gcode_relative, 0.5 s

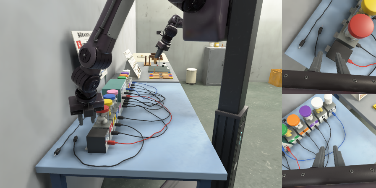R 495 -222 285, 53 0 -85, 0 -100 0, 20. L 254 583 142, 42 -22 -88, -46 -89 0, 32. Base. Camera -316 958 462, 60 -73 -31, -77 -63 0

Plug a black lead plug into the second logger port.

T1 G91 G1 X0.3 Y0.1 Z-0.1
T2 G91 G1 X81.8 Y15.0 Z-54.2 A-1.9 B-3.7 C-18.1 S32.0
